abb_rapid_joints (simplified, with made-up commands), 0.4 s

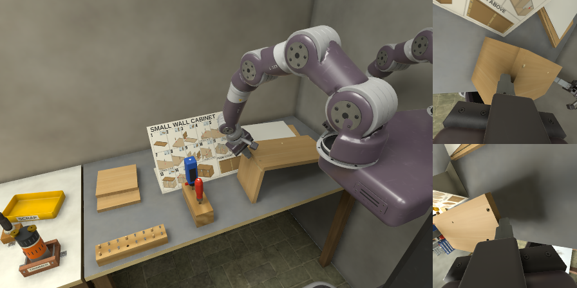R joints 17 75 31 54 62 40 -61, 493 -192 935, 14 55 -83, -18 -81 -56, 0. L joints 16 58 46 53 57 37 -56, 495 192 984, 14 -48 -87, 15 -85 50, 0. Torso joints 979. Base. Camera -280 644 1659, 76 -31 -57, -39 -92 -2
T_ROB_R: MoveAbsJ [17.2,75.3,31.3,53.9,62.0,39.7,-60.6], v10, fine, tool0;
T_ROB_R: g_MoveTo 0.0;
T_ROB_L: MoveAbsJ [15.5,58.0,46.1,53.2,57.1,36.8,-55.6], v10, fine, tool0;
T_ROB_L: g_MoveTo 0.0;
Set_torso [979.5];
Set_base [0.0,0.0,0.0];

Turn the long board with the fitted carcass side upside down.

T_ROB_R: MoveAbsJ [19.0,88.7,25.7,44.0,59.9,42.6,-58.7], v150, fine, tool0;
T_ROB_L: MoveAbsJ [10.3,56.5,48.6,53.9,61.0,32.3,-55.4], v80, fine, tool0;
Set_base [0.0,-0.1,0.0];
